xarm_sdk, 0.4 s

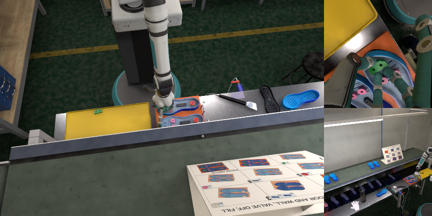R 482 79 37, 1 0 -100, 0 100 0, 19, tips 0 -19 146, 98 -32 140, 10 14 146, -11 14 146, -98 -32 140. Base. Camera 962 5 1035, -43 6 -90, 14 99 0
arm.set_servo_cartesian([481.6, 78.9, 36.8, 179.9, 0.4, 179.8])
arm.set_gripper_position(105)
arm.move_thumb(0.0, -18.7, 145.9)
arm.move_index(97.6, -31.7, 140.4)
arm.move_middle(10.5, 13.7, 146.1)
arm.move_ring(-10.5, 13.7, 146.0)
arm.move_little(-97.5, -32.1, 140.4)
base.move(0.0, 0.0, 0.0)

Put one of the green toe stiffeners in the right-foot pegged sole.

arm.set_servo_cartesian([480.7, 78.6, 34.1, 179.9, 0.3, 179.8])
arm.set_gripper_position(87)
arm.move_thumb(0.0, -16.3, 144.9)
arm.move_index(98.1, -31.9, 140.4)
arm.move_middle(10.5, 12.7, 145.1)
arm.move_ring(-10.5, 12.8, 145.0)
arm.move_little(-98.2, -31.8, 140.5)
